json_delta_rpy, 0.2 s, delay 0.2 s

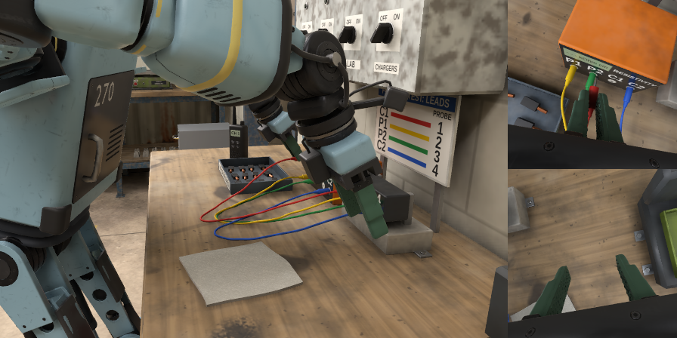R 534 -347 148, 41 10 -91, 23 -97 0, 60. L 483 144 104, 53 21 -82, 38 -93 1, 11. Base. Camera 405 -868 363, -3 96 -28, 100 3 0

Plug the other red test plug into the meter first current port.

{"left": {"position": {"x": 5.6, "y": -1.0, "z": -18.9}, "rotation": {"roll": 0.2, "pitch": -0.4, "yaw": -0.7}, "grip": 0.00}}
